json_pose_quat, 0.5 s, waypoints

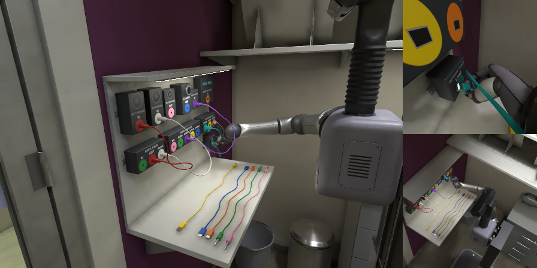R 610 -435 102, 75 -1 -66, -7 -100 -7, 0, tips 3 34 102, 16 50 105, 6 38 53, -8 36 47. Base. Camera 143 675 534, 42 -86 -30, -90 -43 -4
{"arm": {"position": [0.610, -0.435, 0.102], "rotation": [0.015, -0.909, 0.046, -0.413], "gripper": 0.000, "thumb": [0.003, 0.034, 0.102], "index": [0.016, 0.050, 0.105], "middle": [0.006, 0.038, 0.053], "ring": [-0.008, 0.036, 0.047]}, "base": [0.000, 0.000, 0.000]}

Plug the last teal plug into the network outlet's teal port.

{"arm": {"position": [0.610, -0.435, 0.101], "rotation": [0.013, -0.909, 0.048, -0.414], "gripper": 0.001, "thumb": [0.015, 0.051, 0.096], "index": [0.017, 0.031, 0.097], "middle": [0.006, 0.038, 0.052]}}
